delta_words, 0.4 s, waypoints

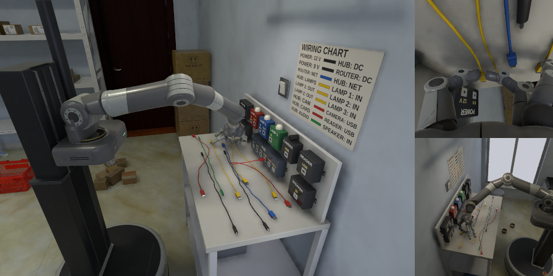R 154 645 1227, 7 87 50, -97 -5 22, 8, tips 0 -19 158, 30 120 161, 0 12 160, -30 109 169. Camera 671, 0 45 89, 100 1 0

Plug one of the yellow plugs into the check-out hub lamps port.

R left 26 up 35 near 6 tipaway 0 close 8t500508496i500487509m500487494r500489506
